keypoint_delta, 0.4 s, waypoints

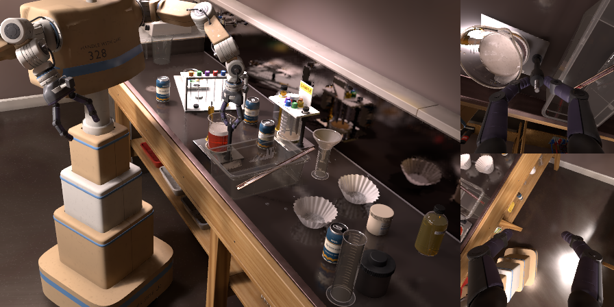R -376 689 1284, 54 82 -17, -53 18 -83, 84, tips 0 -51 146, 0 50 146. L 62 889 1755, 0 100 0, 78 0 -62, 19, tips 0 18 146, 0 -18 146. Base. Camera 1059, 3 50 86, 100 -7 0

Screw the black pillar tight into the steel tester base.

R501499501502500503497501496t500500500i500500500 L502500503472500501530500501t500488495i500519492 B500500500
